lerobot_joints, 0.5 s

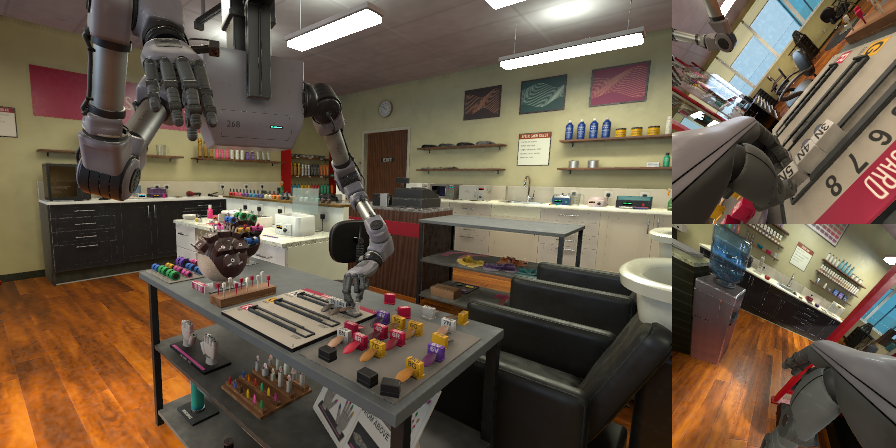R joints 39 21 114 -151 109 -166, 541 -209 504, 6 12 -99, 100 3 7, 96, tips 15 -12 123, 26 105 124, 5 106 125, -16 106 122, -40 102 103. L joints -40 33 105 92 -47 -111, 177 273 50, 27 -20 -94, -21 94 -26, 11, tips 15 -34 124, 22 -61 125, 5 -59 126, -12 -42 56, -28 -39 51. Torso joints 603. Base. Camera 1115 -271 431, -88 45 -13, 45 89 1
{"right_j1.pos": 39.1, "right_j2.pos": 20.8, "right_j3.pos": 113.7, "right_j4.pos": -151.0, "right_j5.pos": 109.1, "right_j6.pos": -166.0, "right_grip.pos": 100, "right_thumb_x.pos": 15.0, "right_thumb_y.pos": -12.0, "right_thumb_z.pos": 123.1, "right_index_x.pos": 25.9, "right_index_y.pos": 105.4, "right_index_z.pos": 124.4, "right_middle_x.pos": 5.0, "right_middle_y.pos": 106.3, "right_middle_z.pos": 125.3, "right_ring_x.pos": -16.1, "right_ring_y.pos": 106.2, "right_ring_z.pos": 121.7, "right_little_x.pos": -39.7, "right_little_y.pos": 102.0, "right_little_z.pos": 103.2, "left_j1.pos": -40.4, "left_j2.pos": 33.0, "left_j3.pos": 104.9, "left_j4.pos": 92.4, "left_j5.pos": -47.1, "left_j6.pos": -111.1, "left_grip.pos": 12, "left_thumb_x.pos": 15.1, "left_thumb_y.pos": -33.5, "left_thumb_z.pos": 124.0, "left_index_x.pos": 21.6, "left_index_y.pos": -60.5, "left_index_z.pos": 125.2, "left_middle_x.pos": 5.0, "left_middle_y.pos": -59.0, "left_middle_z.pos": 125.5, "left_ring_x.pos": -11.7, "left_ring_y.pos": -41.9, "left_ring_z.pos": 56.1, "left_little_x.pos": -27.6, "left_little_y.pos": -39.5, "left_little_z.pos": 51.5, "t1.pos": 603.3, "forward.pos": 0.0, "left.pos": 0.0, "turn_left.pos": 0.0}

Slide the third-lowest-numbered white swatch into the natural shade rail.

{"right_j1.pos": 39.0, "right_j2.pos": 20.8, "right_j3.pos": 113.8, "right_j4.pos": -151.0, "right_j5.pos": 109.1, "right_j6.pos": -166.0, "right_grip.pos": 100, "right_thumb_x.pos": 15.0, "right_thumb_y.pos": -12.0, "right_thumb_z.pos": 123.1, "right_index_x.pos": 25.9, "right_index_y.pos": 105.4, "right_index_z.pos": 124.4, "right_middle_x.pos": 5.0, "right_middle_y.pos": 106.3, "right_middle_z.pos": 125.3, "right_ring_x.pos": -16.1, "right_ring_y.pos": 106.2, "right_ring_z.pos": 121.8, "right_little_x.pos": -39.7, "right_little_y.pos": 102.0, "right_little_z.pos": 103.2, "left_j1.pos": -38.8, "left_j2.pos": 23.8, "left_j3.pos": 111.3, "left_j4.pos": 62.2, "left_j5.pos": -56.3, "left_j6.pos": -87.7, "left_grip.pos": 0, "left_thumb_x.pos": 17.3, "left_thumb_y.pos": -52.8, "left_thumb_z.pos": 116.9, "left_index_x.pos": 20.6, "left_index_y.pos": -51.1, "left_index_z.pos": 121.5, "left_middle_x.pos": 5.0, "left_middle_y.pos": -47.6, "left_middle_z.pos": 120.2, "left_ring_x.pos": -11.6, "left_ring_y.pos": -42.4, "left_ring_z.pos": 56.1, "left_little_x.pos": -27.4, "left_little_y.pos": -39.6, "left_little_z.pos": 51.4, "t1.pos": 603.2, "forward.pos": -0.2, "left.pos": 0.1, "turn_left.pos": 0.0}
